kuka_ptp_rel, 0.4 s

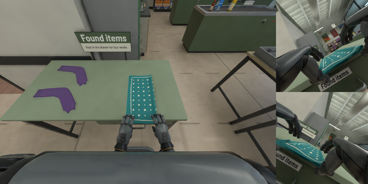R joints -66 6 -36 125 -9 21 -5, 305 -98 877, 72 21 -67, 67 4 74, 62, tips 17 7 123, 27 86 125, 6 86 125, -16 86 121. L joints 4 49 -90 113 -86 -78 121, 300 39 872, 72 -20 -66, -67 4 -74, 62, tips 16 -7 123, 27 -86 125, 6 -86 125, -16 -87 121. Torso joints 709. Base. Head 0 54. Camera 122 0 1454, 58 0 -81, 0 -100 0

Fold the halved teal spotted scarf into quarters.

R: PTP_REL {A1 6.90, A2 2.36, A3 0.21, A4 -5.17, A5 10.90, A6 5.98, A7 -7.50}
R: GRIP(62.5)
L: PTP_REL {A1 1.66, A2 -2.83, A3 0.72, A4 -7.34, A5 -3.46, A6 -1.52, A7 5.11}
L: GRIP(62.5)
SET_torso({t1 -1.6})
